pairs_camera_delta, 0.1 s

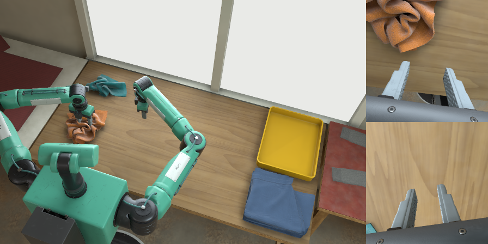R -191 -43 2009, -3 60 80, -16 79 -60, 30. L -483 -3 1954, -3 59 81, 94 30 -18, 49. Base. Camera 1780, 3 -59 -81

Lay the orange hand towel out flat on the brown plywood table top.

R: position x=-1 y=+0 z=+0 | L: position x=-1 y=+0 z=+1 | base forward=+4 left=+60 turn_left=+0.0
